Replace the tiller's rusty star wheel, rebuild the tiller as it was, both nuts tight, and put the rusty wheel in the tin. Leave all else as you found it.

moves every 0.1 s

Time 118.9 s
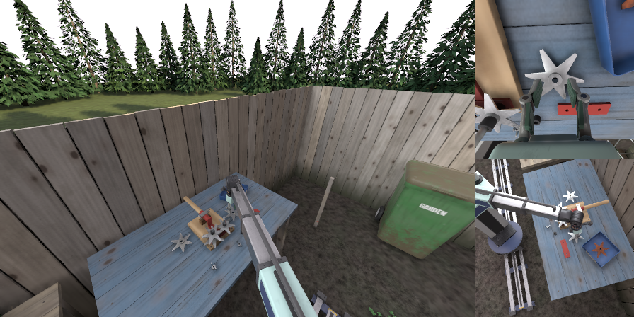C529 R490698438500600499569501572046e497639414

R500508500
R500515500
R500517501
R500513501
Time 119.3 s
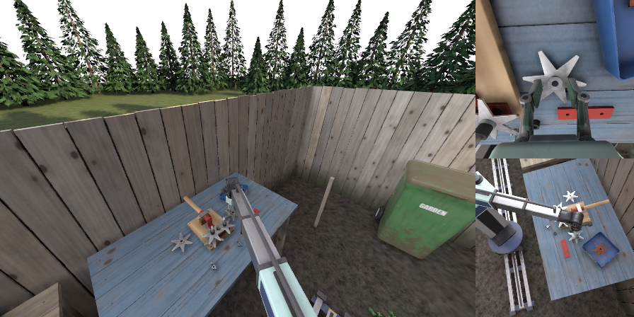C529 R490701438500600499569501572046e497642414

hold
hold
hold
R500500500500500500460
R500500500500500500460
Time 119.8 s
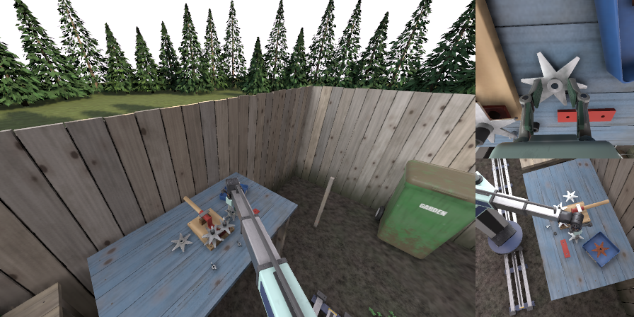C529 R490703438500600500569501572046e497644414

R500500500500500500460
R500500500500500500460
R500501500500500500473
hold
R500490500
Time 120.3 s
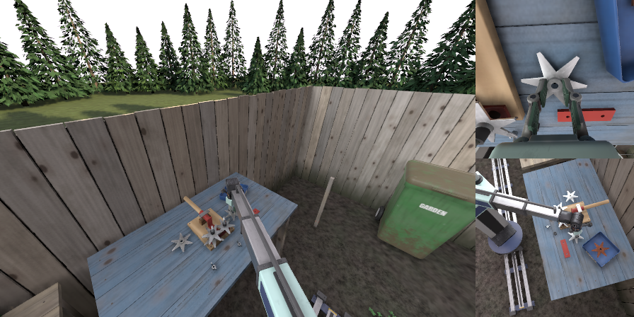C529 R490702438500600500569500572027e497644414

R500470500
R500449500
R500435500
R499432495
